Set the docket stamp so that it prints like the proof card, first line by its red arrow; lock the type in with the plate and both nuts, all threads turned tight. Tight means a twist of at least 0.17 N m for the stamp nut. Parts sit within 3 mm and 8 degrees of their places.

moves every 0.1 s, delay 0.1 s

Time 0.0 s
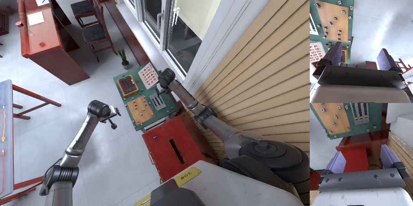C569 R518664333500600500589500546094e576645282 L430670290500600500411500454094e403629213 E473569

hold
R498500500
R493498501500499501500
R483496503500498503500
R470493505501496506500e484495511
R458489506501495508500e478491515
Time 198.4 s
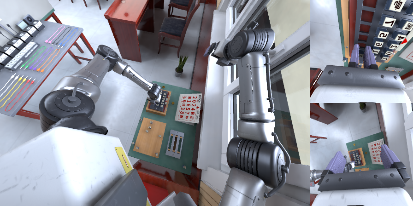C568 R572592346505582557591519464094e567579243 L498695333497600500595503470016e436604357 E557568

L500500500500500500500
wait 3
L500500500500500500510
L500500500500500500508
hold
hold
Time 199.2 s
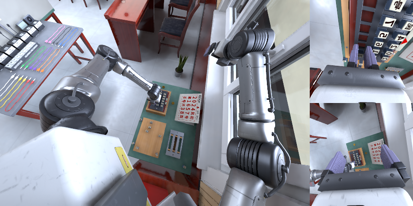C568 R572592347505582557591519464094e567579243 L498695333497600500595503470024e436604357 E557568

hold
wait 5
L501500500500500499500
hold
L501500500500500499500
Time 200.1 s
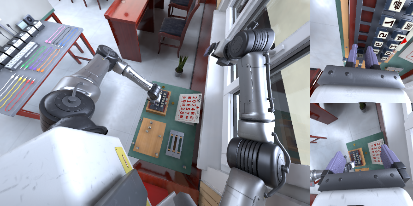C568 R572592347505582557591519464094e567579243 L498695333498600500595502470024e436604357 E557568

hold
hold
L500499499
L500494498
L500488495500500500504
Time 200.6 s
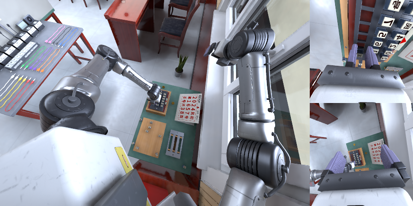C568 R572592347505582557591519464094e567579243 L498695333498600500595502470024e435604357 E557568

L497483485500501500500
L494484473499502499500
L489496459500503499500
L486509448500503500500
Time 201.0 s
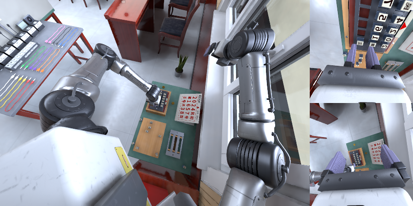C568 R572592347505582557591519464094e567579243 L497689325499600500595500468028e434602358 E557568

L485517440500504500500
L485519439499504499500
L484519440499503499500
L484519441500503500500
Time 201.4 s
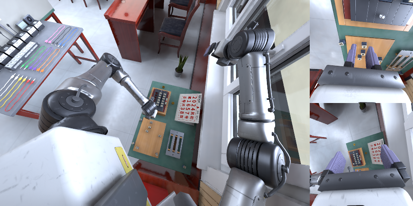C568 R572592347505582557591519464094e567579243 L490696301500600499593500463028e436612353 E557568

L485521443500504500500
L487523449
L490518463500502499500
L494511477
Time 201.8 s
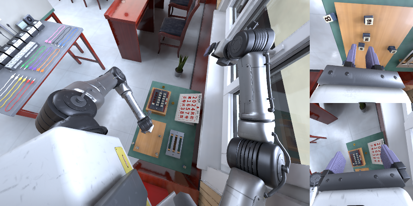C568 R572592346505582556591519464094e567579243 L484704279500600500592500460028e441626343 E557568

L497504491500501500500
hold
L500500500
hold
hold
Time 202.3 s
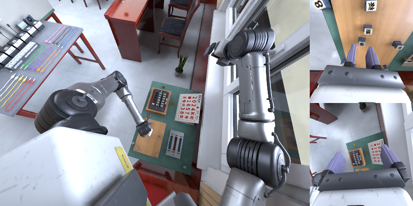C568 R572592347505582557591519464094e567579243 L483706275500600500591499459028e441631340 E557568

hold
L501503501
L501506501500499500500
L501511501
L500514501500499500500
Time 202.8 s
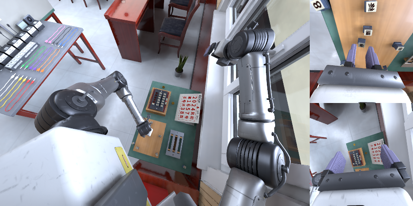C568 R572592347505582557591519464094e567579243 L483707275500600500591499459028e442631339 E557568

L500512501
L500508500
L500504500
hold
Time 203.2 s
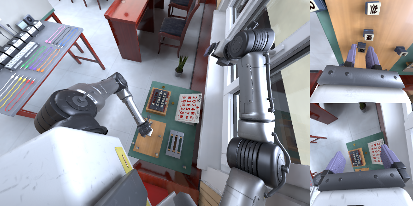C568 R572592347505582557591519464094e567579243 L483712276500600500592499460028e442632338 E557568

hold
L500500500500500500480
hold
hold
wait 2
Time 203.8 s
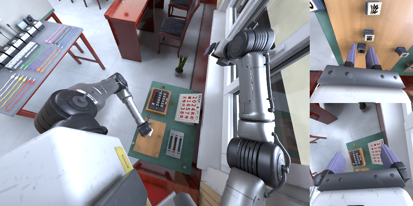C568 R572592347505582557591519464094e567579243 L483712276500600500592499460028e442632338 E557568

hold
hold
hold
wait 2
L500493500500499500500
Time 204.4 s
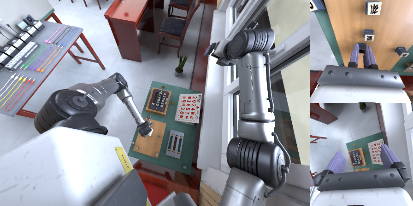C568 R572592347505582557591519464094e567579243 L483712276500600500592499460016e442632338 E557568

L500485502500497500500
L502476508500488500500
L503471515500478500500
L505474523500466501500e484486512
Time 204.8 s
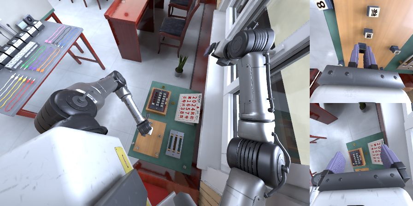C568 R572592346505582557591519464094e567579243 L484705278501600499596499471016e440631340 E557568

L506482529500456501500e482487510
L508487533500450500500
L508488534500448500500
L508489534500447500500
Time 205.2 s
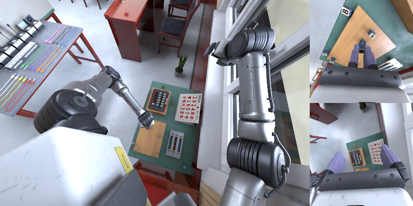C568 R572591347505582557591519464094e567579243 L487697290500600500595500532016e433625344 E557568

L508489534500447500500
L508489534500448500500
L508489534500448500500
L509489534500448500500
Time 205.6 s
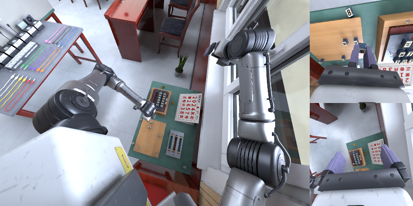C568 R572591347505582557591519464094e567579243 L490693304500600500547500588016e425621345 E557568

L508488534500447500500e492491504
L508488534500447501500
L508488534500448500500
L508489534500448500500
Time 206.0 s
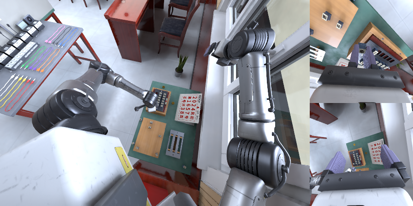C569 R571596340505582557591519464094e566583236 L493692311500600500472500596016e420622339 E557568

L508490533500448500500
L508495532500450500500
L507502529500455500500
L505514522500465500500
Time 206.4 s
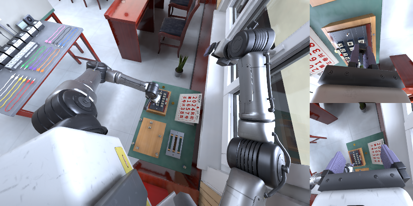C569 R571596340505582557591519464094e566583236 L496689324501600500416501554016e418622339 E557568

L503523514500477500500
L502523506500489500500
L501516502
L500508501
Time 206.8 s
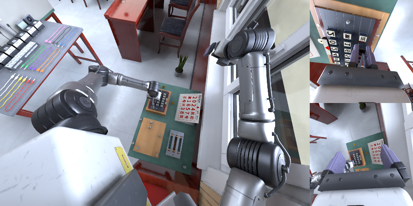C569 R571596340505582557591519464094e566583236 L497697329500600499404501527016e419626336 E557568

hold
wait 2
L500500500500499500500
hold
hold
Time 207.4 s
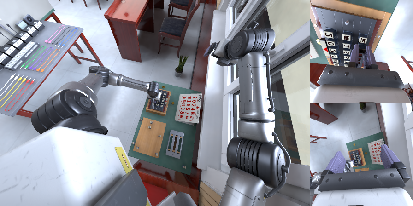C569 R571596340505582557591519464094e566583236 L497699329500600499404501527016e419627336 E557568

hold
L501501499495500498500
L502501498491500496500
L501502499493499497500
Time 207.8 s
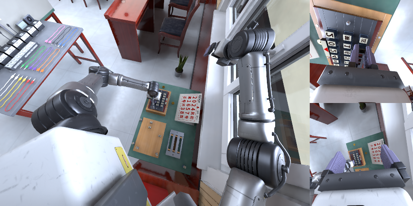C569 R571596340505582557591519464094e566583236 L497699329502600495404503527016e419627336 E557568

L500503500
L499503502499500500500
L498502504
L497502503503500501500
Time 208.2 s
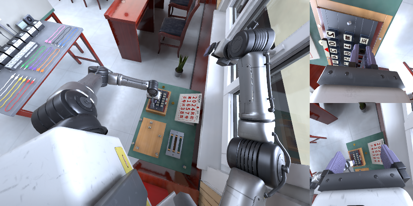C568 R572591346505582557591519464094e567579243 L498695336504599490404507527016e419622343 E557568

L498502501506500503500
L500502499507500503500
L501502498506500503500
L501503498504500501500
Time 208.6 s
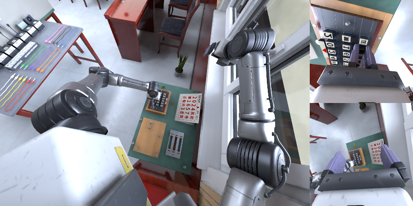C569 R571596340505582557591519464094e566583236 L497700330501600497404502526016e419627335 E557568

L501503499
L501503499500500500500
Le502498502
hold
